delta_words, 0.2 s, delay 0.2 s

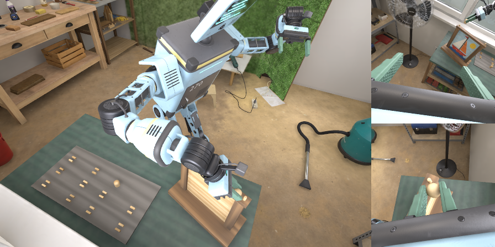R 175 581 283, 63 77 -9, -14 -1 -99, 24. L 504 405 872, -11 48 -87, -99 -5 10, 110. Base. Camera 930, 2 71 70, 100 -3 0

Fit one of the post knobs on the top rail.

R left 2 down 5 near 1 tipaway 0 close 24 L left 1 B500500500
